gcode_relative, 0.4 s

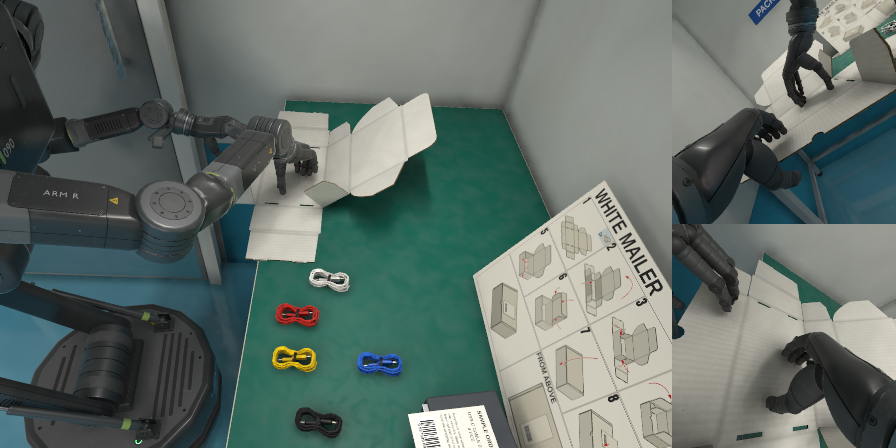R 519 169 817, 0 0 -100, 53 85 0, 68, tips 15 6 125, 21 91 125, 4 87 125, -12 89 122, -28 91 109. L 397 286 804, 55 -9 -83, -81 15 -56, 62, tips 15 -8 124, 21 -85 125, 4 -86 125, -12 -86 122, -28 -88 109. Base. Camera 487 -681 1533, 12 69 -71, 99 -13 4

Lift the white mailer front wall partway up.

T1 G91 G1 X0.0 Y0.0 Z0.0 A0.0 B0.0 C0.0 S72.2
T1 M100 (index) 0.7 -2.1 0.9
T1 M100 (middle) -0.2 1.7 1.1
T2 G91 G1 X23.9 Y-2.4 Z2.4 A0.0 B0.0 C0.0 S62.4
